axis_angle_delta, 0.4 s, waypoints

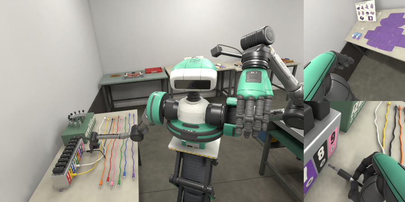R 65 -810 840, 25 -21 -94, -87 -48 -12, 0, tips 17 40 107, 19 55 109, 6 45 62, -10 44 55, -23 42 50. L 406 223 1500, 0 0 -100, -100 0 0, 96, tips 15 12 123, 21 -106 124, 4 -106 125, -13 -107 122, -28 -104 102. Base. Camera 887 200 1766, -81 -42 -40, -42 90 -9

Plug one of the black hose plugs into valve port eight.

right position: 0.5 0.0 0.3; rotation: 0.24 -0.85 0.46 0.2; thumb: 0.3 1.4 -0.8; index: 0.3 -1.4 -0.9; middle: 0.0 0.0 0.0; ring: 0.0 0.0 0.0; little: 0.0 0.0 0.0
left position: 0.0 0.0 0.0; rotation: -0.11 -0.95 -0.29 0.2
base: 0.0 0.0 0.0
